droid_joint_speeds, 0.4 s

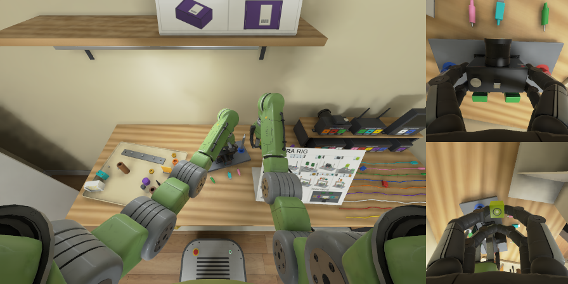R joints 3 10 58 46 117 151 -73, 573 -221 1011, 0 0 -100, -99 -13 0, 17, tips 18 -16 146, 18 17 146, -18 5 141, -18 -5 141. L joints -28 35 22 40 41 -121 -3, 584 -63 925, -1 1 -100, -30 95 1, 93, tips 19 55 147, 18 -55 147, -18 -55 147, -18 54 147. Torso joints 785. Base. Head 0 52. Camera 111 -2 1625, 61 0 -79, 0 -100 0

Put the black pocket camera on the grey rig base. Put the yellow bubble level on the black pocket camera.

[0.00, 0.00, 0.00, 0.00, 0.00, 0.00, 0.00, 0.98, 0.000, 0.000, 0.000, 0.000, 0.000, 0.000, 0.000, 0.000, 0.000, 0.000, 0.000, 0.000, 0.00, 0.01, -0.06, -0.01, -0.05, 0.09, -0.05, 0.38, 0.000, 0.000, 0.000, 0.000, 0.000, 0.000, 0.000, 0.000, 0.000, 0.000, 0.000, 0.000, 0.000, 0.000, 0.000, 0.000, 0.00, 0.00]
